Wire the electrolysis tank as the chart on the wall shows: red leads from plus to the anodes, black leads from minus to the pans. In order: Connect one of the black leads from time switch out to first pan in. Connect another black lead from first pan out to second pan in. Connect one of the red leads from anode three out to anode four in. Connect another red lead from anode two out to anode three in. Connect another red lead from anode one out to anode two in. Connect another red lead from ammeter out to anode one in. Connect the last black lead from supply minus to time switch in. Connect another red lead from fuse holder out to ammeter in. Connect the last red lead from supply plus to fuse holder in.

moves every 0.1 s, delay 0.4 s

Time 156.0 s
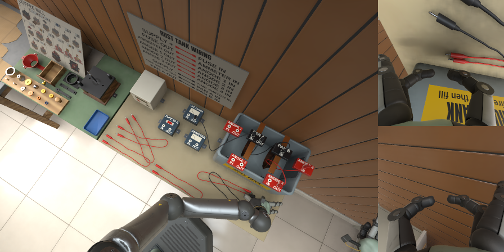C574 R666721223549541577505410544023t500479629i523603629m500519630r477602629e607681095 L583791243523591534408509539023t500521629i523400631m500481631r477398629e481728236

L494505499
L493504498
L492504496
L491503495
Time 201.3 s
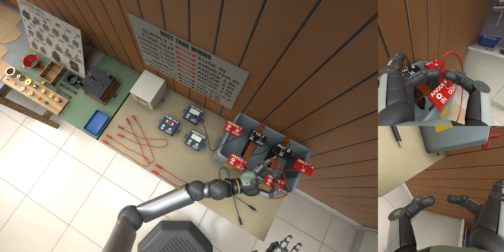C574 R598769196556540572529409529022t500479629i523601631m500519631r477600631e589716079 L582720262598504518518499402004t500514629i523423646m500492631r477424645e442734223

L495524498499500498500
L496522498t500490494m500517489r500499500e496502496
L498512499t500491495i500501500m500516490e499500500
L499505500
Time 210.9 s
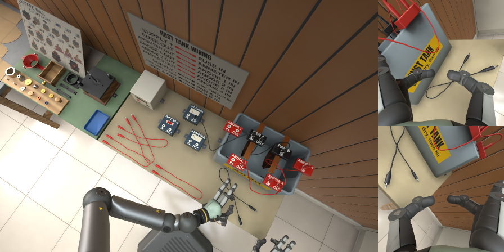C574 R584764200535545582560422518022t500479629i523601631m500519631r477600631e591710074 L548763238587539531505555417022t500521629i523398629m500481631r477398629e415716240

B497513528
B496520545
B495526557
B494528561
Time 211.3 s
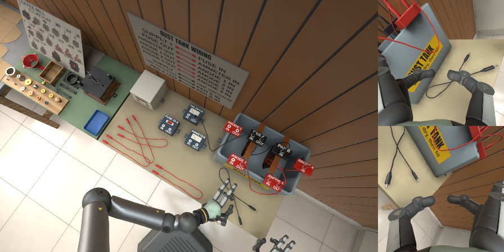C574 R583765202533545583559422519022t500479629i523601631m500519631r477600631e591710076 L546763239586539532506556417022t500521629i523398629m500481631r477398629e413716240

B494527557
B495522548
B497514533
B499505514
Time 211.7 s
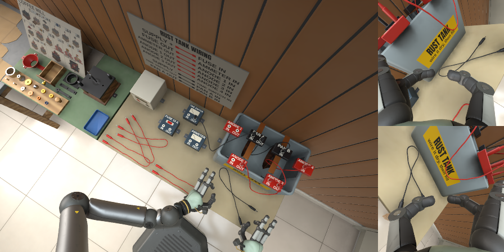C574 R561764224520545587556422528022t500479629i523601631m500519631r477600631e589710100 L518763256580539545519555419022t500521629i523398629m500481631r477398629e387715235

hold
hold
hold
hold
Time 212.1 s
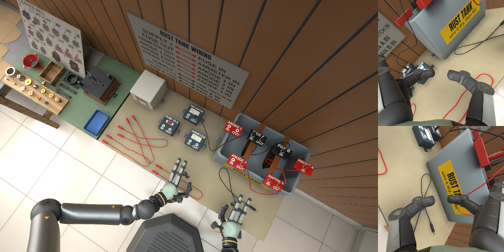C574 R544764236512545588552422533022t500479629i523601631m500519631r477600631e586710116 L499763263576538553527555421022t500521629i523398629m500481631r477398629e371716229

hold
hold
hold
hold
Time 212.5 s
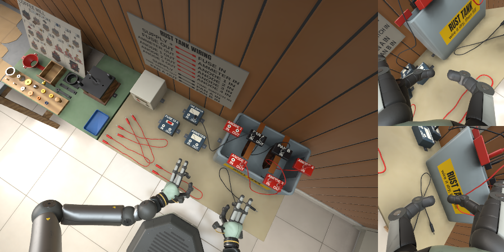C574 R546764236511545588553422533022t500479629i523601631m500519631r477600631e586710116 L500763263575539553527556421022t500521629i523398629m500481631r477398629e371716229

L494494500501500502500
L487490501502501505500
L481488502505502510500
L479488502507502514500
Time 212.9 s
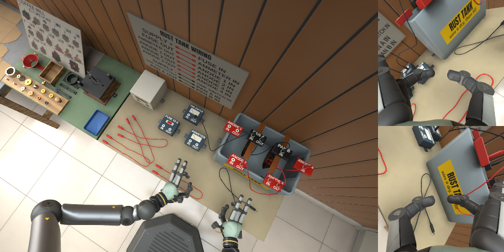C574 R545764236511545588553422533022t500479629i523601631m500519631r477600631e586710116 L500763263575539553527556421022t500521629i523398629m500481631r477398629e371716229

L478488502507503517500
L478491502507504517500
L478493503506504517500
L477495502506504517500
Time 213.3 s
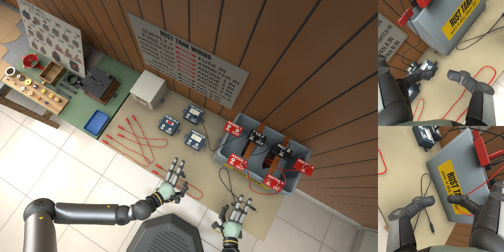C574 R545764236511545588553422533022t500479629i523601631m500519631r477600631e586710116 L493759264571545554517563425022t500521629i523398629m500481631r477398629e366709231

L478497503505505517500
L478500502505505517500
L477502503505505517500
L477505502504506517500
